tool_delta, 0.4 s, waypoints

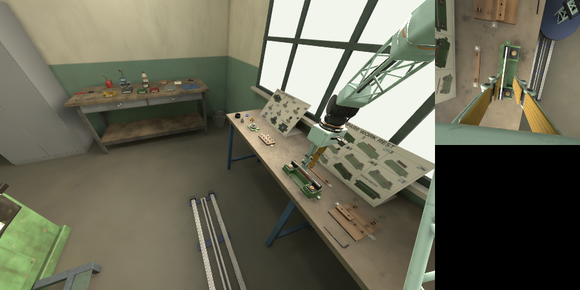R 500 581 552, 0 100 1, -95 0 -31, 36. Base. Camera 728, 0 63 78, 100 0 0

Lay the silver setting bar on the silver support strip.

R499527452499501499554 B500500500
